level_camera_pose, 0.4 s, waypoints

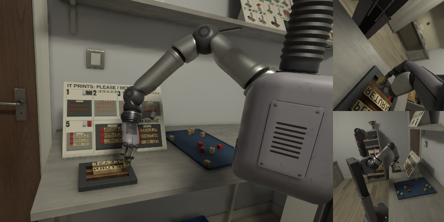R -94 307 586, -22 97 11, 30 18 -94, 8, tips 13 25 104, 13 53 105, 6 38 52, -8 36 47. Base. Camera 379, 2 23 97, 99 -10 0
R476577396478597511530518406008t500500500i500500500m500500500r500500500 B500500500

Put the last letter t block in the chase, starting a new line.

R476580395477597509538517409000t501509497i502491497r500499501
